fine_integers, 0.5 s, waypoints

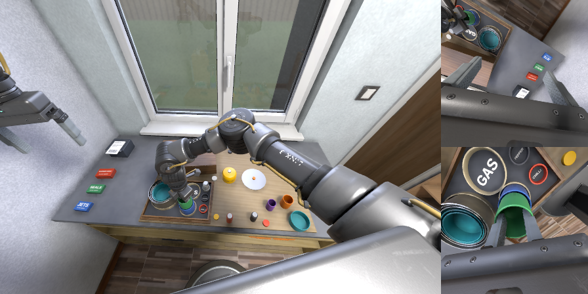R 450 78 137, 0 0 -100, -78 -63 0, 30. L 470 330 521, 0 0 -100, 0 100 0, 110. Base. Camera 129 -17 777, 68 -15 -72, -22 -98 0
44997,7792,13696,-28305,13564,-18,3019,46964,33008,52130,-1,-31401,9,11000,0,0,0

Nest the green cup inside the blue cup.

44989,7855,8419,-28302,13550,-22,3266,46964,33017,52129,-2,-31403,10,11000,2,0,0
